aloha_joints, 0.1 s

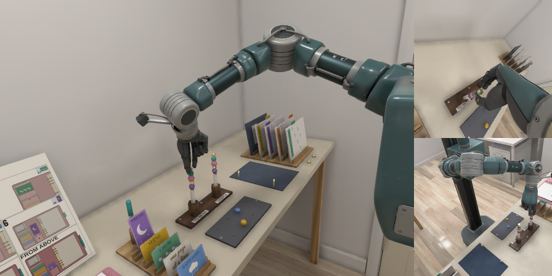R joints 114 9 -119 88 88 -92 134, 573 -17 164, 1 0 -100, 49 -87 1, 24, tips 15 27 124, 24 66 125, 6 66 125, -10 41 63, -22 39 57. Torso joints 611. Base. Camera 91 488 480, 60 -74 -32, -79 -61 -8
[1.992, 0.161, -2.083, 1.544, 1.531, -1.614, 2.336, 0.25, 0.015, 0.027, 0.124, 0.024, 0.066, 0.125, 0.006, 0.066, 0.125, -0.010, 0.041, 0.063, -0.022, 0.039, 0.057, 0.611, 0.000, 0.000, 0.000]

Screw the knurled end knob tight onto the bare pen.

[2.006, 0.309, -2.055, 1.745, 1.311, -1.417, 2.020, 0.25, 0.015, 0.027, 0.124, 0.024, 0.066, 0.125, 0.006, 0.067, 0.125, -0.010, 0.041, 0.065, -0.021, 0.040, 0.058, 0.610, 0.000, 0.000, 0.000]
